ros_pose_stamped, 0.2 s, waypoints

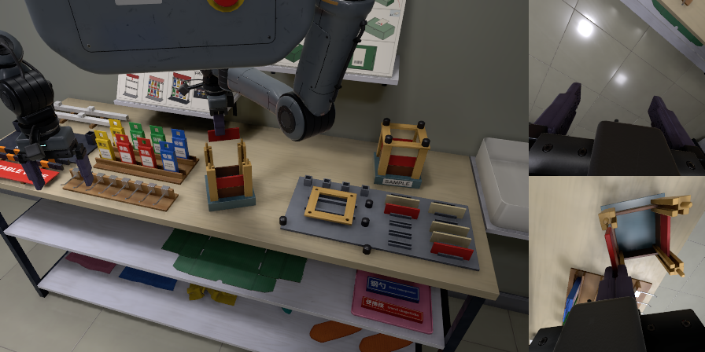R 424 -24 990, 0 0 -100, -100 -7 0, 5. L 150 320 1050, 0 0 -100, 0 -100 0, 94. Base. Camera -544 -45 1555, 79 -9 -61, -12 -99 -1
right_pose: {position: {x: 0.4237, y: -0.0239, z: 0.9905}, orientation: {x: 0.733, y: -0.680, z: -0.002, w: 0.000}}
right_gripper: {position: 0.0048}
left_pose: {position: {x: 0.1502, y: 0.3200, z: 1.0502}, orientation: {x: 1.000, y: 0.000, z: 0.000, w: 0.000}}
left_gripper: {position: 0.0940}
base: {forward: 0.0000, left: 0.0000, turn_left: 0.000}

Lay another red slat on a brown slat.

right_pose: {position: {x: 0.4237, y: -0.0239, z: 0.9805}, orientation: {x: 0.733, y: -0.680, z: 0.000, w: -0.002}}
right_gripper: {position: 0.0000}
left_pose: {position: {x: 0.1505, y: 0.3200, z: 1.0501}, orientation: {x: 1.000, y: 0.000, z: 0.000, w: 0.000}}
base: {forward: 0.0000, left: 0.0002, turn_left: 0.000}
